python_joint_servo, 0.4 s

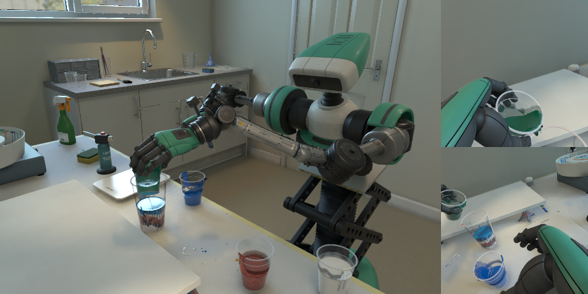R joints -31 91 63 133 -114 48 -77, 554 -219 157, 38 67 -64, 87 -49 0, 92, tips 15 -7 124, 21 101 125, 4 100 125, -13 101 121, -27 99 105. L joints 103 2 -55 54 29 -54 59, 808 -70 206, 45 -39 -80, -89 -11 -44, 58, tips 16 -11 124, 21 -84 125, 4 -84 126, -13 -81 122, -28 -81 110. Torso joints 107. Camera 1169 607 535, -62 -70 -35, -75 66 0
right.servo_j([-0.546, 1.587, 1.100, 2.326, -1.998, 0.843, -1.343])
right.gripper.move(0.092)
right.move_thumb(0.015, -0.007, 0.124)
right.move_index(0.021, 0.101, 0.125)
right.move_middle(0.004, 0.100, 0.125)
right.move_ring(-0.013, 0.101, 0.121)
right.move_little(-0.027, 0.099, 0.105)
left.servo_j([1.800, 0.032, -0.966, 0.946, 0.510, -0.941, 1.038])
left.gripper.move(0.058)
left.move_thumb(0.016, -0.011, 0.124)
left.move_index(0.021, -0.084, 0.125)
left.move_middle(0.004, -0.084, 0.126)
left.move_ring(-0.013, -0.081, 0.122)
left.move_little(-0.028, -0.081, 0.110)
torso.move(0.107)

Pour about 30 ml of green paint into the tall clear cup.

right.move_thumb(0.015, -0.008, 0.124)
right.move_middle(0.004, 0.100, 0.126)
right.move_ring(-0.013, 0.101, 0.122)
right.move_little(-0.028, 0.101, 0.105)
left.servo_j([1.801, 0.033, -0.966, 0.947, 0.509, -0.942, 1.039])
left.gripper.move(0.043)
left.move_thumb(0.016, -0.029, 0.122)
left.move_index(0.021, -0.076, 0.124)
left.move_middle(0.004, -0.079, 0.125)
left.move_ring(-0.012, -0.079, 0.122)
